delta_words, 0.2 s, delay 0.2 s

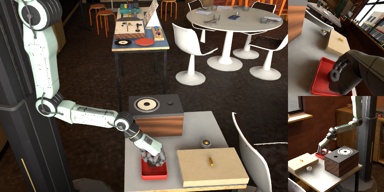R 22 901 823, 0 100 0, 96 0 -29, 40, tips 19 25 149, 31 83 150, 8 84 150, -13 51 67. Base. Camera 942, -1 54 84, 100 2 0

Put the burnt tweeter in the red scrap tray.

R up 2 open 2t500499500i500501500m500501500r500500500
